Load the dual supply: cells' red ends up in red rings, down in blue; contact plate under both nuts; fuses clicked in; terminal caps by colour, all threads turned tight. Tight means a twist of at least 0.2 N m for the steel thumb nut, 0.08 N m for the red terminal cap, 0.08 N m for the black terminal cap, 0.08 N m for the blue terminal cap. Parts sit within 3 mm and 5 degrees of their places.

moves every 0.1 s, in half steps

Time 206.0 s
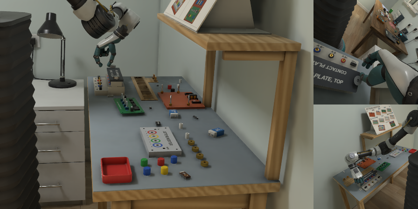C518 R448599695500600500400500501020t516533623i524568626m507568625r490540566l478539559e448544623

R522498509t495489502
R521500496t497488502
R517498486t500490502
R508498476
R496496473t503498500
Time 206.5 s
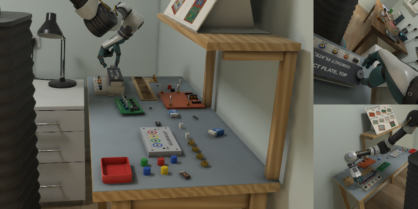C518 R452599694500600501400500501032t507521625i524568626m507568625r490540566l478539559e450543623

R488496467t506499500
R482496467t511501500
R475496474t512508500
R472496485t510514499
R475496500t506516498
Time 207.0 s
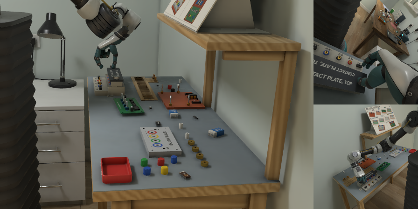C518 R448599688500600500400500501032t519521625i524568626m507568625r490540566l478539559e453542616

R481498512t501513498
R491498522t498504500
R500498525t496499501
R508498526t496497501
R514498523t494494501
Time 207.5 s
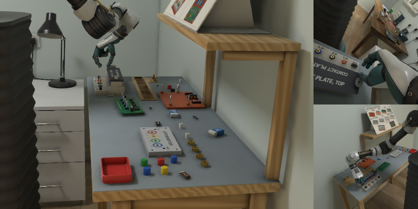C518 R447599694500600500400500501020t519533623i524568626m507568625r490540566l478539559e449544621

R521498519t493491502
R522498509t494489502
R523500498t497488502
R517498486t500490501
R506496477t502494500
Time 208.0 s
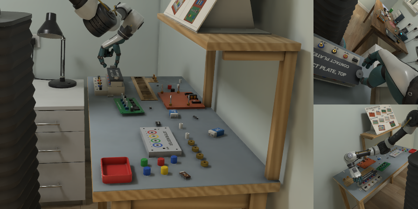C518 R452599695500600500400500501031t511522625i524568626m507568625r490540566l478539559e449543624

R498496477
R498498483t506499500
Rt507503500
Rt507506500
Rt507508500
